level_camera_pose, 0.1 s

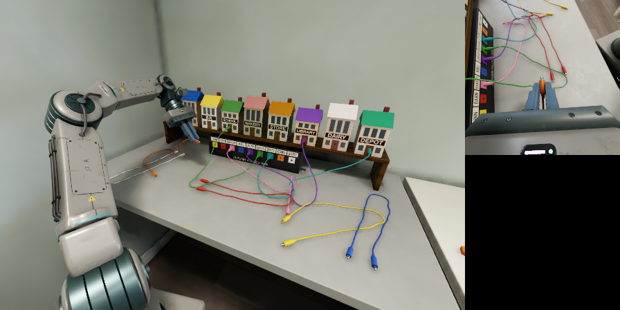R -142 278 731, 53 77 -36, -56 0 -83, 10. Base. Camera 430, 0 43 90, 100 -1 0
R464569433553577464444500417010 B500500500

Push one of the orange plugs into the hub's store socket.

R477566432559577474460500408000
